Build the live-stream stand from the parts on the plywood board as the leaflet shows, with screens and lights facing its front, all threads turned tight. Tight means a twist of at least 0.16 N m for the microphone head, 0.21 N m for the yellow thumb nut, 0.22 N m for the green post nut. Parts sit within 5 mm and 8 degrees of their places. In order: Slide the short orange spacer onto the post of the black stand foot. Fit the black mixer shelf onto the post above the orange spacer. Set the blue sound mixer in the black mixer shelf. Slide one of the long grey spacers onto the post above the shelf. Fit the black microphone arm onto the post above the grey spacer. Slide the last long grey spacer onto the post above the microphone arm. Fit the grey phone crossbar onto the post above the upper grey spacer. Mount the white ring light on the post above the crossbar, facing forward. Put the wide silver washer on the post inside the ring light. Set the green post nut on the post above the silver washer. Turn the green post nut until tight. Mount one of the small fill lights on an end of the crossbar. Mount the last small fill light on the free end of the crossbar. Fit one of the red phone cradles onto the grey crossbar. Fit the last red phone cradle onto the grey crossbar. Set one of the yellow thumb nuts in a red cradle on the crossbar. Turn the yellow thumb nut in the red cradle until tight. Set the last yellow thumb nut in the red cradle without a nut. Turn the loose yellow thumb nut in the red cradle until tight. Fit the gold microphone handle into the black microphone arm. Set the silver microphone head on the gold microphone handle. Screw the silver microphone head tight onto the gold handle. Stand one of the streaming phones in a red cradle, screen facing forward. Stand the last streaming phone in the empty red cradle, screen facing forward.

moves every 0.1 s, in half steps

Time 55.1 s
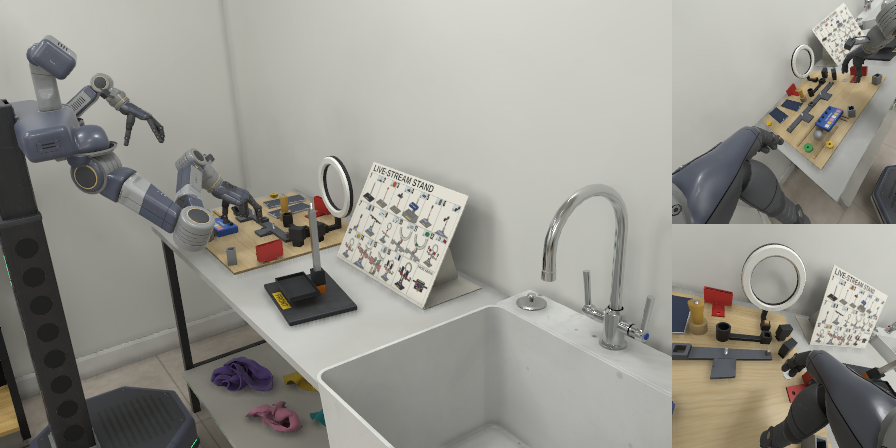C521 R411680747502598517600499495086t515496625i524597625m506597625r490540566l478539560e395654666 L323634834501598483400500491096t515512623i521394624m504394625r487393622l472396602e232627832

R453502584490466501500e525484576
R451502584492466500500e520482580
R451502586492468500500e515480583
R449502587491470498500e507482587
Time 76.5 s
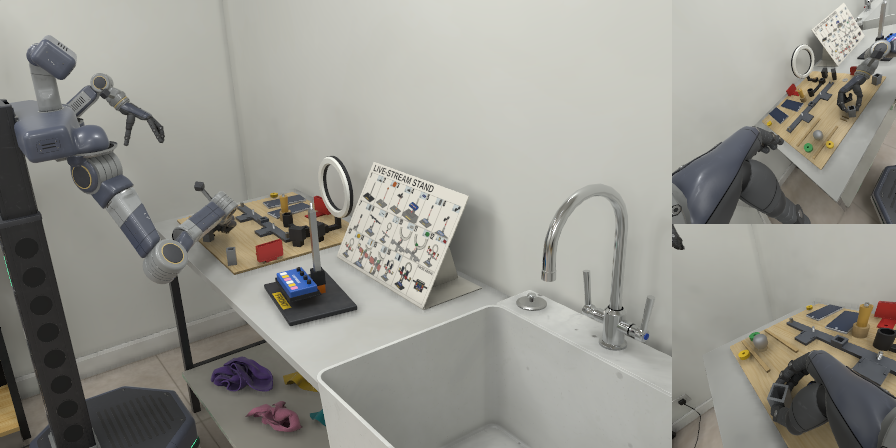C521 R381696768436571531544500590021t515529624i524565626m506565625r490540561l479540555e375673656 L322634834501598483400500491096t515512623i521394624m504394625r487393622l472396602e232627832

R498492499
R498480499t502515496r500501497l500501498
R502470493500502500500
R508460485500508500500
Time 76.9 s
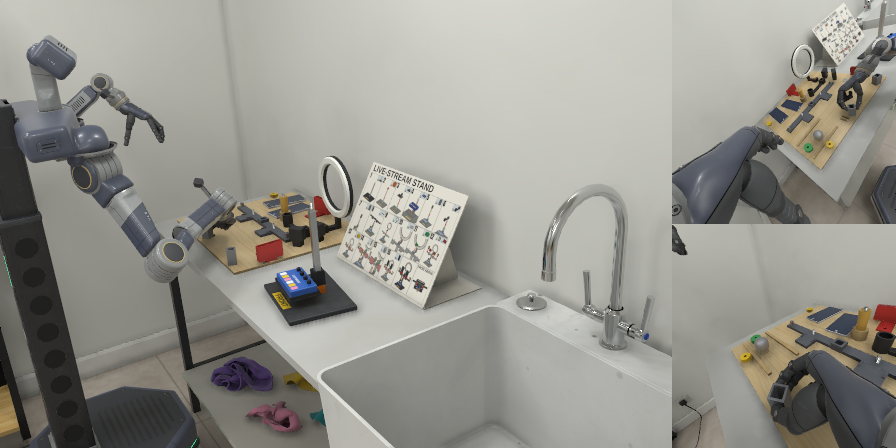C521 R381692767437571531545500590021t515529624i524565626m506565625r490541558l479541553e376672656 L322634834501598483400500491096t515512623i521394624m504394625r487393622l472396602e232627832

R517452472500514500500r500501498l500501498
R527450455500520500500
R537452440500524500500e476488451
R544454428502530499500m500493498r499502499e466488445
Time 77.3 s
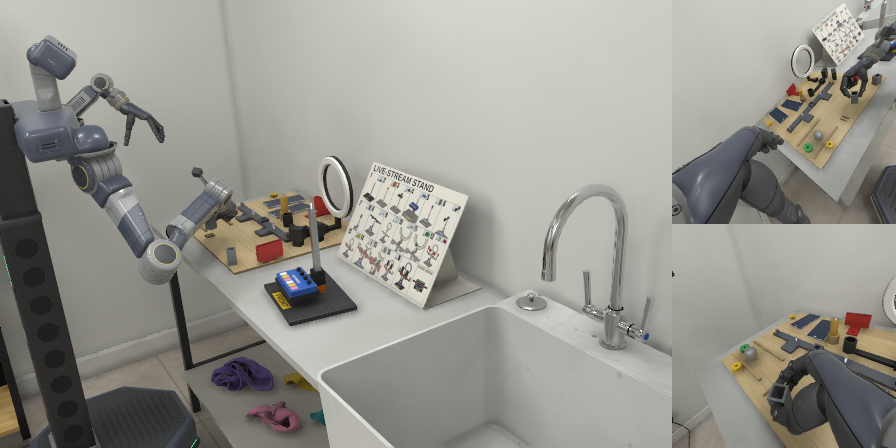C521 R387681759442571540557500582021t515529624i524565626m506565625r490541556l478542551e372670648 L322634834501598483400500491096t515512623i521394624m504394625r488393622l472396602e232627832

R548460425501534502500e457492448
R546464425501536502500e453496457
R543468430500536500500e453496463
R542470433500534500500e458496468
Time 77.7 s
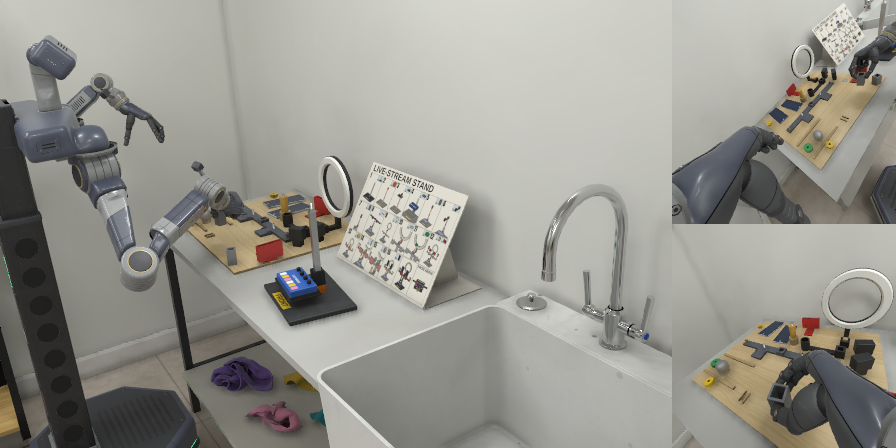C521 R398673743455570555578500563021t515529624i524565626m506565626r490543556l478542551e362669638 L323634834501598483400500491096t515512623i521394624m504394625r488393622l472396602e232627832

R540470435500534500500
R537472438500536500500
R535472440500536500500
R534472443500536500500
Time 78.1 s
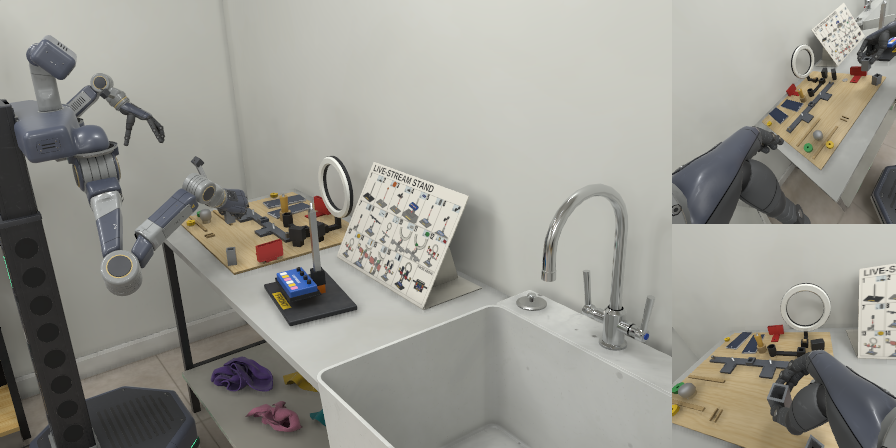C521 R408667730472570565592500540021t515529624i524565626m506565626r490543556l478542551e353669633 L323634834501598483400500491096t515512623i521394624m504394625r487393622l472396602e232627832

R535474445500534500500e475492484
R535474445500534500500e479492485
R532474443500536500500e482494488
R531474446500536500500e487496491
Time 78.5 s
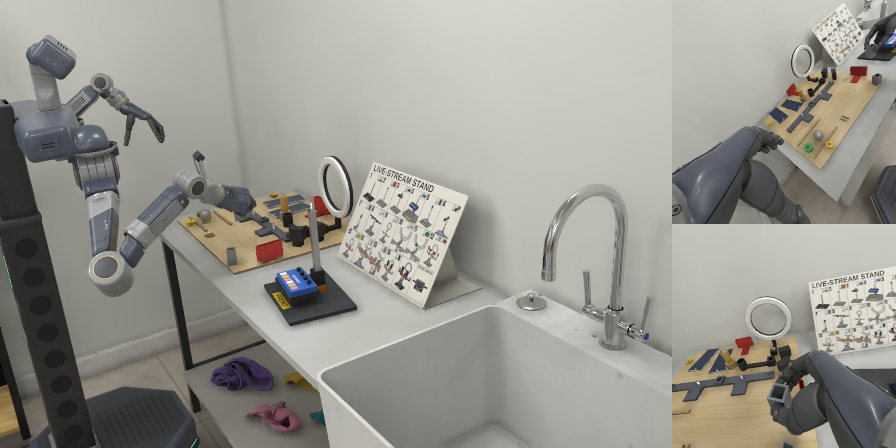C521 R416661718491570571599500513021t515529624i524565626m506565626r490543556l478542551e348668630 L323634834501598483400500491096t515512623i521394624m504394625r488393622l472396602e232627832

R531476448500536500500e493494491
R533474447500536500500
R533474447500536500500e503502503
R531474448499536498500e510518520
